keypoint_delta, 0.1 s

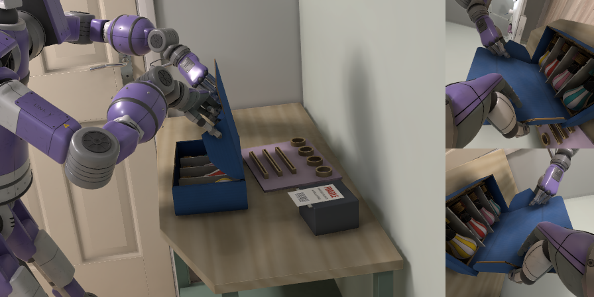R -62 600 1555, 66 75 -8, 14 -2 99, 20, tips 17 22 125, 15 69 125, 7 43 74, -10 40 66. L -70 601 1806, 65 75 12, -20 2 98, 21, tips 12 -19 125, 16 -68 125, 6 -43 73, -10 -40 65. Base. Camera 815, -3 39 92, 100 9 0

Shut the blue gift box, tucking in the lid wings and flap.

R497502503503501517498501487t502508499i500500500m500499500r500500500 L497503498505499483499499510t505495500i500499500m500500502r500500501 B500500500
